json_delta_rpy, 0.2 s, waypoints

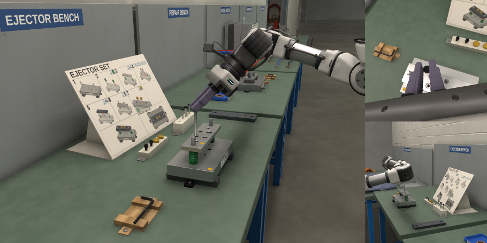R 606 416 189, 53 48 -70, 68 -73 1, 12. Base. Camera 158 1130 435, 54 -78 -32, -83 -56 -2

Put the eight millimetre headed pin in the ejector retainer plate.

{"arm": {"position": {"x": -0.4, "y": -1.5, "z": -5.0}, "rotation": {"roll": -0.5, "pitch": -0.3, "yaw": 0.0}, "grip": 0.00}, "base": {"forward": 0.1, "left": 0.2, "turn_left": 0.0}}
